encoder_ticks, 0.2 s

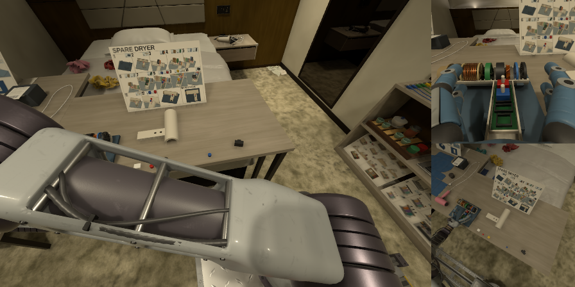R joints -71 64 85 -100 73 -121, 740 590 89, 99 -2 -16, -2 -100 0, 126, tips 19 -71 147, 18 73 147, -18 73 147, -18 -72 147. Torso joints 394. Base. Camera 292 175 559, 62 -12 -78, -20 -98 0
1239,2771,3013,906,2880,666,126,19,-71,147,18,73,147,-18,73,147,-18,-72,147,394,0,0,2048

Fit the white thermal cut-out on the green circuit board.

1236,2735,3009,985,2867,668,110,19,-60,147,18,63,147,-18,63,147,-18,-62,147,394,0,0,2048
